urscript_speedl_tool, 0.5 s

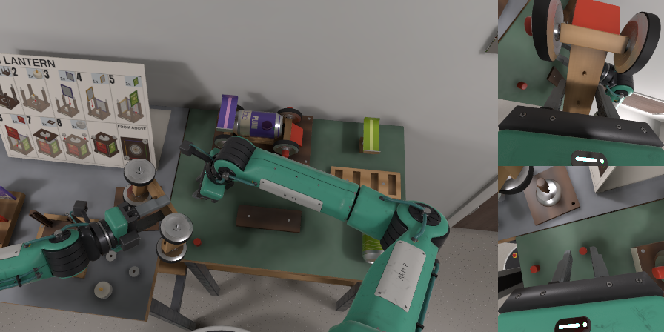R -163 979 398, -49 87 6, 18 3 98, 32. L -225 878 309, 76 35 55, 29 -94 20, 51. Camera 1046, -4 91 42, 100 4 0

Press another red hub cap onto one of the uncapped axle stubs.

speedl(in_tool([-0.006, 0.000, 0.048, 0.00, 0.00, -0.09]), a=5) # right
rq_move(181) # right
speedl(in_tool([0.000, 0.000, 0.000, 0.00, 0.00, 0.00]), a=5) # left
rq_move(159) # left
